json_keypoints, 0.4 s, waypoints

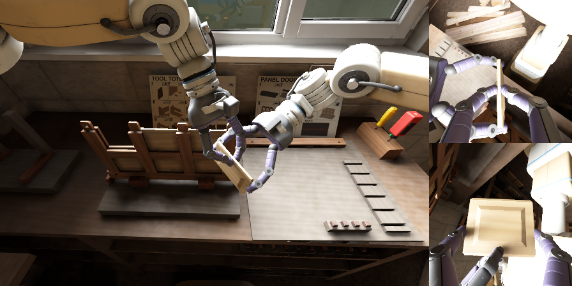R 345 -46 339, -41 72 -56, -78 -60 -20, 107, tips 0 -62 147, 0 61 147. L 340 -39 370, -31 -37 -88, -59 80 -12, 1, tips 0 7 145, 0 -10 146. Base. Head 0 46. Camera 98 -2 668, 69 0 -72, 0 -100 0
{"right": {"points": [394.0, -132.8, 405.8, 394.3, -8.4, 351.5, 295.8, -84.0, 325.9], "thumb": [0.0, -62.4, 146.9], "index": [0.0, 61.0, 147.4]}, "left": {"points": [377.9, 5.2, 475.3, 334.1, -30.6, 368.9, 346.4, -47.2, 371.5], "thumb": [0.0, 7.4, 145.1], "index": [0.0, -10.0, 146.4]}, "base": [0.0, 0.0, 0.000], "head": [-0.002, 0.800]}

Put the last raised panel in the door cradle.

{"right": {"points": [393.5, -135.2, 405.2, 388.0, -15.2, 349.7, 301.2, -81.8, 326.8], "thumb": [0.0, -49.1, 148.0], "index": [0.0, 42.0, 149.3]}, "left": {"points": [377.6, 3.0, 475.9, 334.1, -32.8, 369.4, 345.9, -48.8, 371.9], "thumb": [0.0, -21.7, 125.7], "index": [0.0, 33.8, 112.8]}, "base": [1.1, 103.9, -0.005]}
